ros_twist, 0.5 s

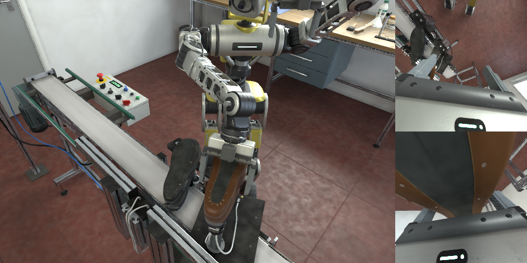R 694 -137 288, 41 -15 -90, 35 94 0, 110. L 343 77 548, 0 0 -100, 0 100 0, 110. Camera 1134 -218 842, -76 2 -65, 2 100 1

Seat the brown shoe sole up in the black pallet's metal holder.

right_twist: {linear: {x: -0.050, y: 0.011, z: 0.146}, angular: {x: 0.00, y: 0.00, z: 0.00}}
right_gripper: {position: 0.110}
left_twist: {linear: {x: 0.000, y: 0.000, z: 0.000}, angular: {x: 0.00, y: 0.00, z: 0.00}}
left_gripper: {position: 0.110}
